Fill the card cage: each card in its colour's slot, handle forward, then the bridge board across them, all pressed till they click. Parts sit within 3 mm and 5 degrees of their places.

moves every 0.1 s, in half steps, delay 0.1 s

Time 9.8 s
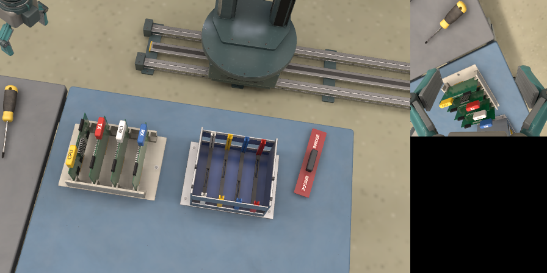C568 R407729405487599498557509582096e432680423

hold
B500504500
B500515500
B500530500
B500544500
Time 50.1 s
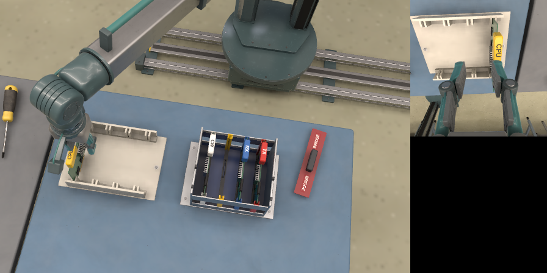C568 R437749347499600500401499515036e455696367

B500483500
hold
hold
hold
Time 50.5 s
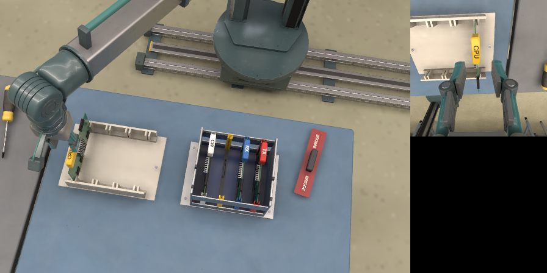C568 R430749348499600500401499515036e445696368

hold
hold
hold
R500516500
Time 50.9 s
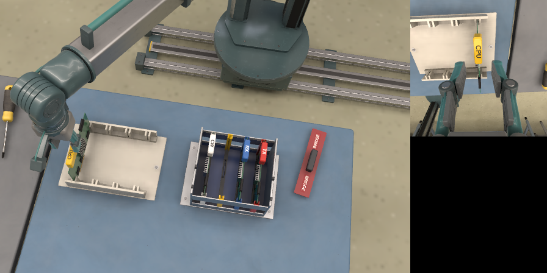C568 R431749348499600500401499515036e446696368

R500534500
R501552499
R501562499
R500566500
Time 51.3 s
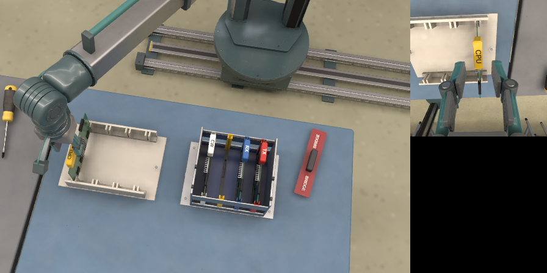C568 R431755348499600500401499515036e446700368

R500562500
R500548500
R500536500
hold
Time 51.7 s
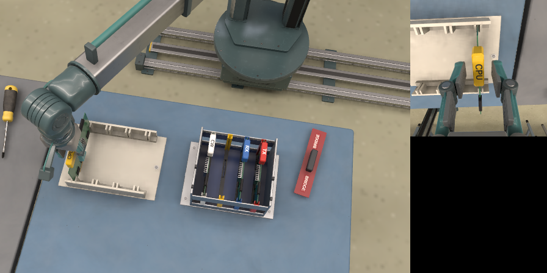C568 R431765348499600500401499515036e446710368

hold
R500502500
R500500500501500501464
hold
hold
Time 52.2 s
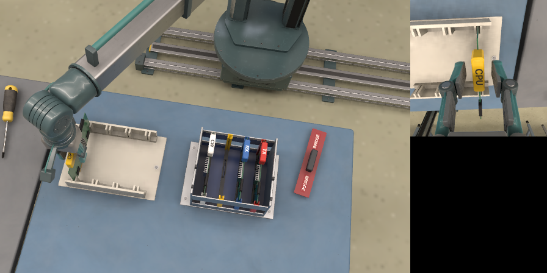C568 R431766348499600500401499515036e446712368

hold
hold
hold
hold
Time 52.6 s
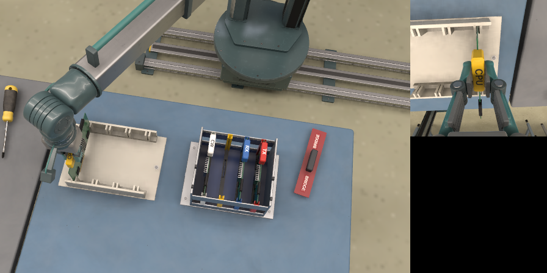C568 R431766348498600500401498515014e447712368

hold
hold
hold
R500476500
R500452500
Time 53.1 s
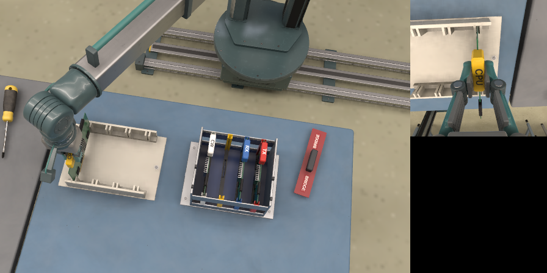C568 R431766348498600500401498515013e447712368

R500430500
R503418500500498500500
R514408501500482500500
R531398502500460500500
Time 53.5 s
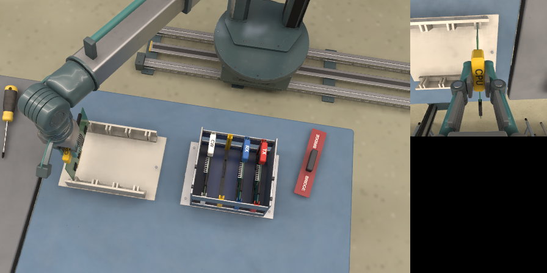C568 R431757348498600500401498515013e447703368

R554406503501432499500
R571422504501412499500
R583442503501398499500
R589454503500394500500
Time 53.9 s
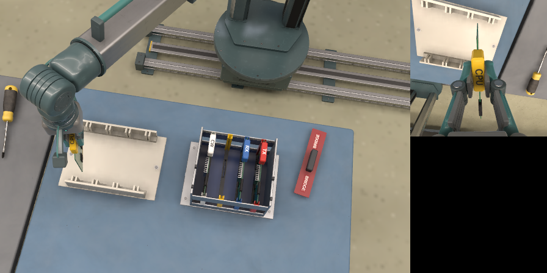C568 R438741348498600500402498482013e453689368

R595466504500392500500
R596474505501392499500
R599480503501390499500
R599486505501390499500
